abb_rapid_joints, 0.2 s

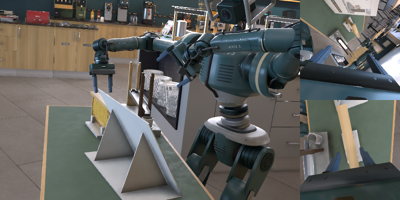R joints 88 93 -91 101 -71 81 -74, 367 -446 192, 6 34 -94, 99 -17 0, 58. L joints -53 136 67 128 142 -28 -96, 329 -19 367, -2 -82 -58, 48 -51 71, 109. Torso joints 427. Base. Camera 1153 999 598, -57 -78 -26, -82 57 9
T_ROB_R: MoveAbsJ [87.8,92.7,-90.6,100.6,-70.8,81.3,-74.2], vmax, fine, tool0;
T_ROB_R: g_MoveTo 58.3;
T_ROB_L: MoveAbsJ [-52.5,135.8,67.1,127.6,142.2,-27.7,-95.7], vmax, fine, tool0;
T_ROB_L: g_MoveTo 109.0;
Set_torso [427.1];
Set_base [0.0,0.0,0.0];

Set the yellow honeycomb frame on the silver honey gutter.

T_ROB_R: MoveAbsJ [87.5,92.8,-90.8,101.0,-70.9,80.6,-74.2], vmax, fine, tool0;
T_ROB_L: MoveAbsJ [-52.6,135.8,67.2,127.5,142.2,-27.7,-95.7], vmax, fine, tool0;
Set_base [0.0,-0.1,0.0];
